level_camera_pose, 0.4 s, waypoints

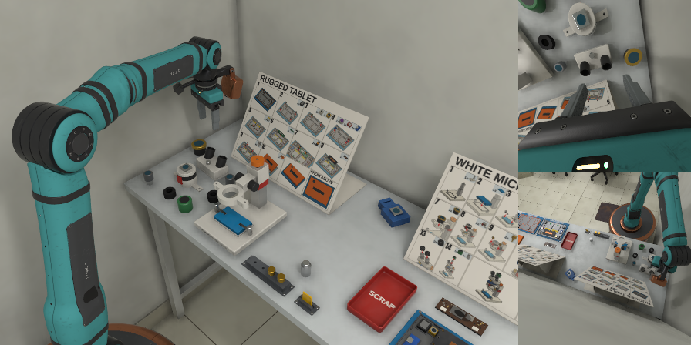R -179 758 1225, -3 100 3, -60 -4 80, 65. Base. Camera 934, -2 62 78, 100 3 0
R455689556497600503440496580065 B500500500

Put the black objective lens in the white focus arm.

R445701572495600505430493571065
